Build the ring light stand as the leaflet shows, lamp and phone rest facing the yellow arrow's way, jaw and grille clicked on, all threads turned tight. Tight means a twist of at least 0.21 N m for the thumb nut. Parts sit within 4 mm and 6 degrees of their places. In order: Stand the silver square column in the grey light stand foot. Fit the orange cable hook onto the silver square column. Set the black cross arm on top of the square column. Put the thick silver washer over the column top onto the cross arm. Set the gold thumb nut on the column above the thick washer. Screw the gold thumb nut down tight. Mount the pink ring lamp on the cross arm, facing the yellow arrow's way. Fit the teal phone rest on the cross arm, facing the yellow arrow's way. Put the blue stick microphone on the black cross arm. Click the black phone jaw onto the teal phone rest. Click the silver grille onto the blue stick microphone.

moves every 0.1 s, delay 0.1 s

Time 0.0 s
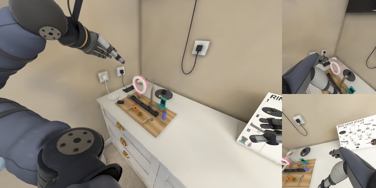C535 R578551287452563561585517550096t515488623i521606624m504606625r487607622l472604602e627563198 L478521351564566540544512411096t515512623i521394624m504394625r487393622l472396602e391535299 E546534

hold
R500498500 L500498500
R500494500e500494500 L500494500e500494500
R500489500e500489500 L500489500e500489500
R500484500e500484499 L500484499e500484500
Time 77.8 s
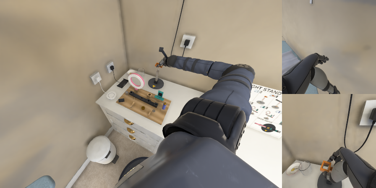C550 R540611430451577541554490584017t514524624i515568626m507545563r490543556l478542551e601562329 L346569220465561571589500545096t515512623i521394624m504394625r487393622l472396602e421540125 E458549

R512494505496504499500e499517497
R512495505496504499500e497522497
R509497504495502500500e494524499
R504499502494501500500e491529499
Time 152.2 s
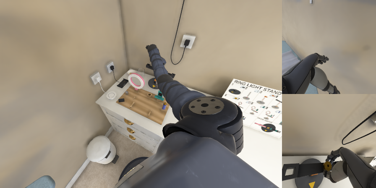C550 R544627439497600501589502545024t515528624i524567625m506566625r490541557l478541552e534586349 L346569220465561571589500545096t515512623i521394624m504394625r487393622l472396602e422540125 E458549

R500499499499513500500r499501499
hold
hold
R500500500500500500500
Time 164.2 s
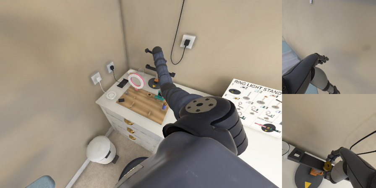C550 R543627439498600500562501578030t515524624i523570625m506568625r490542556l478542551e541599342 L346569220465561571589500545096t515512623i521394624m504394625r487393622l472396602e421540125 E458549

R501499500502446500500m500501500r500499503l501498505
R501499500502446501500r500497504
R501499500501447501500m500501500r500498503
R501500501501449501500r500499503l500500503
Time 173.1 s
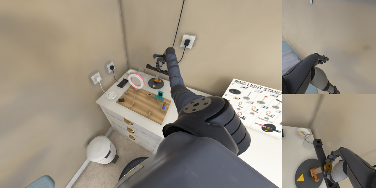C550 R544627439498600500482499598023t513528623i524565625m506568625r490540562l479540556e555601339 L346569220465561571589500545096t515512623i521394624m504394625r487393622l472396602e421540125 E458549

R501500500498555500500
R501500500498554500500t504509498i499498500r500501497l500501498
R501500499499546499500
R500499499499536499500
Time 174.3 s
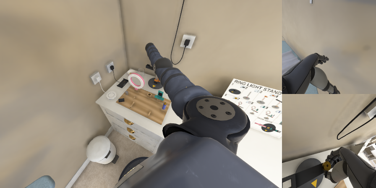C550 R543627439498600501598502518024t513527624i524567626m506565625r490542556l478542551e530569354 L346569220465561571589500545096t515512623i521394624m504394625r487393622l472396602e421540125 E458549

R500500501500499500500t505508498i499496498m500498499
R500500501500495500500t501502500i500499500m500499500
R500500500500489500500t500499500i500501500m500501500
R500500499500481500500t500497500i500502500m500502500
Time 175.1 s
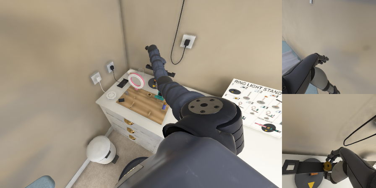C550 R543627439498600500583501556031t513524624i524570626m506569625r490543556l478542551e536592346 L346569220465561571589500545096t515512623i521394624m504394625r487393622l472396602e421540125 E458549

R501500500501449500500t502500500l501497504
R501500500501446500500r500499506l501499505
R501499500501446500500i500499500
R501499500501446501500r500500504l500500503
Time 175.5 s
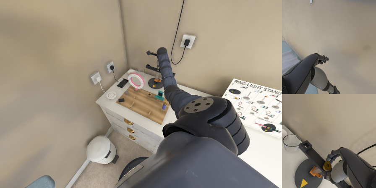C550 R543627439499600500523500597032t514524624i524571625m506570625r490541561l479539555e549602339 L346569220465561571589500545096t515512623i521394624m504394625r487393622l472396602e421540125 E458549

R500500500501447501500
R500499501501449501500r500500502l500500502
R500499501501455501500t500505500i500495500m500495500
R501499500501470502500
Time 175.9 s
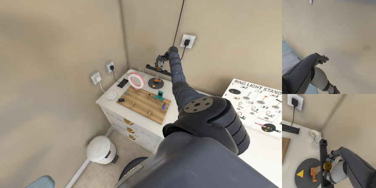C550 R543627439500600500445500584031t515524624i524570625m506570625r490540565l478539559e558594343 L346569220465561571589500545096t515512623i521394624m504394625r487393622l472396602e421540125 E458549

R500500499500485501500t501500500i499499500m500499500
R500500499500500500500t501504499i499499499m500499499
R500500500499514500500t500509498i499497499m500497499r500500497l501500498
R500500500499530500500m500497499e498531484
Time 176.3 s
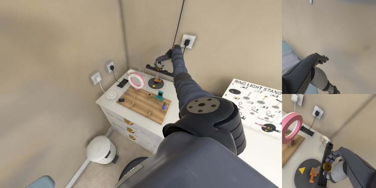C550 R544627439499600501425498566027t515526624i524567625m506568625r490540566l478539559e558586347 L346569220465561571589500545096t515512623i521394624m504394625r487393622l472396602e421540125 E458549

R500500500499542500500t501507499m500496499r500500497l501500497
R500501499499549501500i500496499m500494498r500500497e488531483
R499500500499553501500t503508499i499494499l501500498
R499501500499554500500t504509498r500500497l500500498
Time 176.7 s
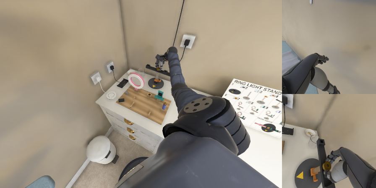C550 R544627439499600500465499594024t513528624i524567625m506567625r490540562l479539557e555599340 L346569220465561571589500545096t515512623i521394624m504394625r487393622l472396602e421540125 E458549

R498501500499555499500t507510498i498493498l500500498
R498500500498555499500t506509498i499491498m500497500r500501497l500500498
R497500501499553500500l500501498
R496500502499545499500i499494499r500501498l500501498
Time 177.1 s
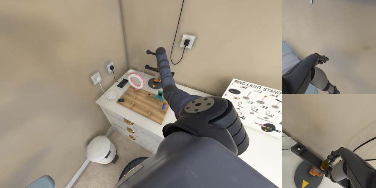C550 R544627439497600500554501584018t512531623i523565625m506562624r490540559l479540554e543600341 L346569220465561571589500545096t515512623i521394624m504394625r487393622l472396602e421540125 E458549

R496499503499535499500t508505499i499497499m500501500r500501498
R497500503499531500500t509503500i499499500m500502501l500501499
R496500503499527500500t508500501i500499500m500503501r499501501l500501500
R496499503499520500500t506498501i501500500r499500502l500500502
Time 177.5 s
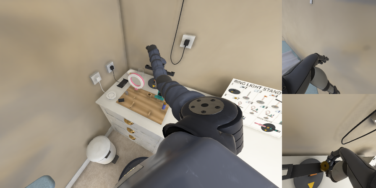C550 R544627439498600501590502544015t509532623i523564625m506561624r490542557l478541552e532586349 L346569220465561571589500545096t515512623i521394624m504394625r487393622l472396602e421540125 E458549

R497499502500513500500t506499501i501498500r500499504l501499503
R498500501500506500500r500499504l501499503
R498500501t507499501m500499500l501499503
Rr500500503
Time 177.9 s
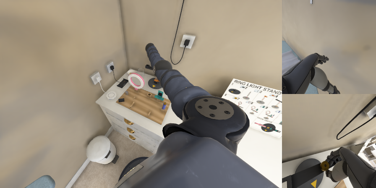C550 R544627439498600501598502518019t509530624i524565626m506564625r490541560l479540555e530570354 L346569220465561571589500545096t515512623i521394624m504394625r487393622l472396602e421540126 E458549

Ri499497499l500499502
R500500501500500500500t503502500
Rm500501500
Rr500500501
hold
R500500500499499500500t502502500i500498500
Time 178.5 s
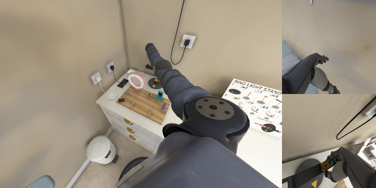C550 R544627439499600501598501518021t511528625i523565626m506563625r490541564l479539558e530570354 L346569220465561571589500545096t515512623i521394624m504394625r487393622l472396602e421540125 E458549

R500500501499494500500t501501500i500499500
R499500501499487500500t500499500i500501500r500500499
R499501500500479501500t500498500i500502500m500502500
R500501500500473500500t500497500i500503500m500504500
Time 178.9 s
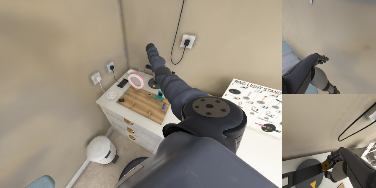C550 R544627439498600501595501531024t511527625i524567626m506564625r490541564l479539558e530578351 L346569220465561571589500545096t515512623i521394624m504394625r487393622l472396602e421540125 E458549

R500500500500469500500t500496500i500504500m500505500
R500500500500463500500t502496499i500504499m500505500r500500501l500500501
R500500500501456500500t503498499i500502499r500500502
R501500500501451500500t503500500l500500502
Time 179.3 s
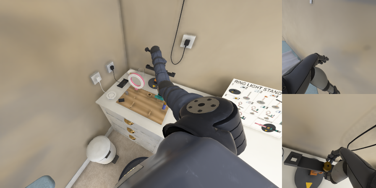C550 R544627439498600500573501568032t511523625i524571626m506569625r490541563l478539558e537596344 L346569220465561571589500545096t515512623i521394624m504394625r487393622l472396602e421540125 E458549

R501499500501450500500r500500502
R501499500501450500500
R500500500501450500500t501500500
R500499500501461501500
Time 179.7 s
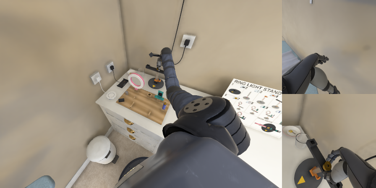C550 R543627439500600500496500600033t514523624i524571625m506570625r490541566l478539560e550602339 L346569220465561571589500545096t515512623i521394624m504394625r487393622l472396602e421540125 E458549

R501499500501477501500
R500500500500489501500
hold
hold
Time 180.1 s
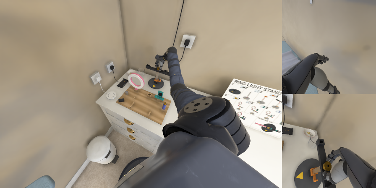C550 R543627439499600501465499594033t515522624i524571625m506570625r490541566l478539560e555599340 L346569220465561571589500545096t515512623i521394624m504394625r487393622l472396602e421540125 E458549

Rt500502500i500499500m500499500
R501500500500500500500t500510500i500491500m500491500
Rt501506499i500498500m500498500
Rt502517495i499493498m500493497r500500498l501500498
Rt503529489i498488496m499488494r500500497
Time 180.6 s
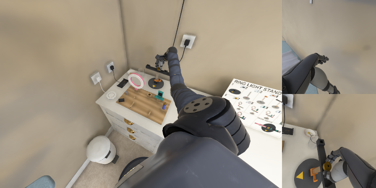C550 R544627439499600501465499594026t515526625i524567626m506567625r490541566l478539560e555598341 L346569220465561571589500545096t515512623i521394624m504394625r487393622l472396602e421540125 E458549

Rt503533486i498483494m499484493l501501497
Rr500500497
R500499500500504500500t504532487i498482494m499483493r500500497l501500497
R500499500500509500500r500500497l500500498
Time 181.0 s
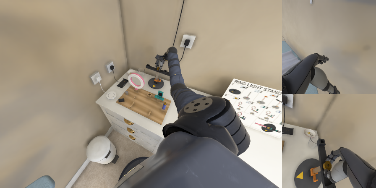C550 R544627439499600501465499594022t514530623i524567625m506567624r490541563l479540557e555598340 L346569220465561571589500545096t515512623i521394624m504394625r487393622l472396602e421540125 E458549

R500499500500513500500r500500497l500500498
R500499500500516500500t506532486l500500498
R500499500500517500500t508532486r500501497l500501498
R500499500500516500500
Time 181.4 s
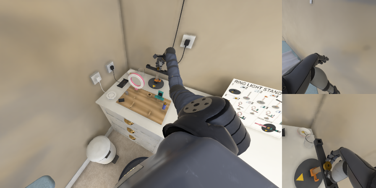C550 R544627439499600501479499598022t511530623i525566625m505567624r490541560l479540554e554601339 L346569220465561571589500545096t515512623i521394624m504394625r487393622l472396602e421540125 E458549

R501499500500516500500
R501499500500517500500t511533486i497485495m500481492r499501498l500501498
R501499500499517500500
R501499500499517500500
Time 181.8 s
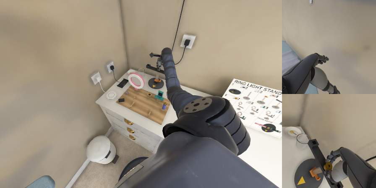C550 R544627439499600501507499600021t512530623i524564624m505568625r490542557l478541552e550602339 L346569220465561571589500545096t515512623i521394624m504394625r487393622l472396602e421540125 E458549

R501500499500517500500
R501499499500516500500
R501499499500516500500t511533486i497488496r500501500
R501500500499517500500
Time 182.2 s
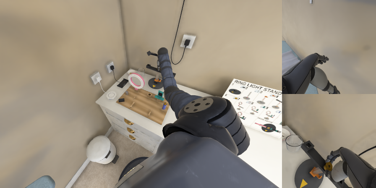C550 R543627439499600501531500595021t511530623i524563624m506568625r490542556l478542551e546602339 L346569220465561571589500545096t515512623i521394624m504394625r487393622l472396602e422540125 E458549

R502500499499516500500
R502500499500515500500
R502500499500510500500t513533486
R502500498499505500500
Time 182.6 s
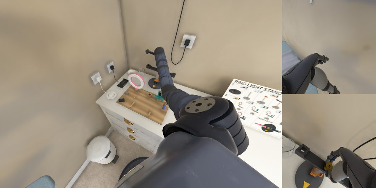C550 R543627439498600501552500585021t511530623i524563624m506569625r490543556l478541551e542600341 L346569220465561571589500545096t515512623i521394624m504394625r487393622l472396602e422540125 E458549

hold
hold
R501499499500500500500
hold
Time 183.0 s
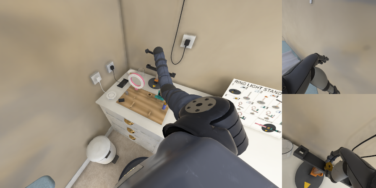C550 R543627439498600501555500584021t512530624i524562624m506569625r490543556l478541551e541600341 L346569220465561571589500545096t515512623i521394624m504394625r487393622l472396602e422540125 E458549

Rt513533485m499479491
hold
Rt511526491i498491497m499484494
Rt503509498i499497499m500494498
Rt499499500i500501500m500501500
Rt499498500i500502500m500502500
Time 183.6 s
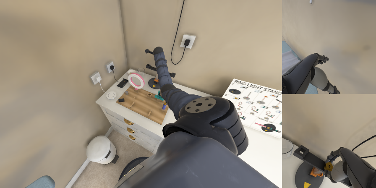C550 R543627439498600501554500584023t512528624i524563624m506569625r490543556l478541551e541600341 L346569220465561571589500545096t515512623i521394624m504394625r487393622l472396602e422540125 E458549

R501500499t500497500i500503500m500503500
Rt500497500i500503500m500503500
hold
Ri500502500m500499500
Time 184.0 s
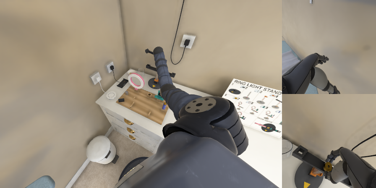C550 R543627439498600501555500584029t512525624i524567625m506572625r490543556l478541551e541600341 L346569220465561571589500545096t515512623i521394624m504394625r487393622l472396602e421540125 E458549

R500500500500499500500i500501500m500497500
R500500500500495500500t501498500m500498500r500499502l500499502
R501500499500489500500t502498500i500501500r500499504l500499503
R501501499500479500500t503499500i500502501r500497505l501498506
R501501500500471500500r500499506l500500504
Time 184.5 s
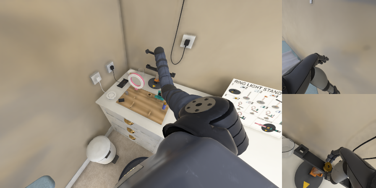C550 R543627439499600501548500588032t512523624i524568625m506571625r490542558l478541552e543601340 L346569220465561571589500545096t515512623i521394624m504394625r487393622l472396602e422540125 E458549

R501500500500468500500r500500504l500500502
R500499500501469500500r500501503l500500502
R500499500501476500500r500500502
R500500500500484500500
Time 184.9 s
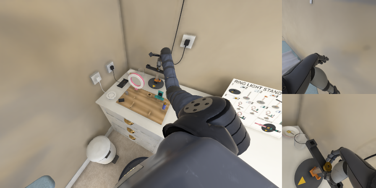C550 R543627439499600500504500600033t514523624i524570626m506571625r490541564l478540557e550602339 L346569220465561571589500545096t515512623i521394624m504394625r487393622l472396602e421540125 E458549

Rr500499501l501500501
R500500500500498501500r500499501l501500501
Rr500500501
Rt500503501i499495500m500496500l500499501
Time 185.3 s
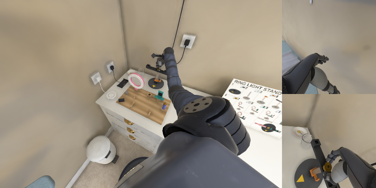C550 R543627439499600500489500599033t515523624i524570626m506571625r490540565l478540558e553601339 L346569220465561571589500545096t515512623i521394624m504394625r487393622l472396602e421540125 E458549

Rt500511501i499494500m500489500
Ri500494500m500495500
Rt501502500i500499500m500499500
Rt502515495i499493498m499493497r500500499l501501499
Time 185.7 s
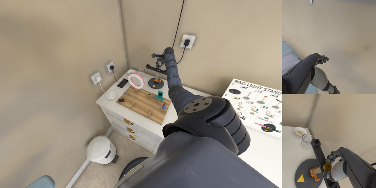C550 R543627439499600500489499599025t514526626i524566626m507566626r490540566l478539559e553601339 L346569220465561571589500545096t515512623i521394624m504394625r487393622l472396602e421540125 E458549

Rt503527490i498486496m499486494r500500497l501500497
R500500500500501500500t504535485i498482494m499482492l501500497
R500500500500506500500t503527490i498485495m500487494r500500497l501500497
R500499499500511500500t503525491m500488495r500500497l501501497
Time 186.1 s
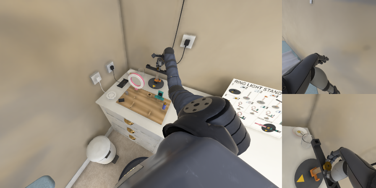C550 R543627439499600500489500599022t515528625i524566626m506566625r490540564l479539557e553601339 L346569220465561571589500545096t515512623i521394624m504394625r487393622l472396602e421540125 E458549

R499499499500514500500i497486495r500500497
R500499500500516500500t505527490i497486495m499487494r500500497l500500498
R501499500500516500500t507530488i497485495m499485493r500500497l500500498
R501499500500516500500t510533486i497483494m499482492l500500498
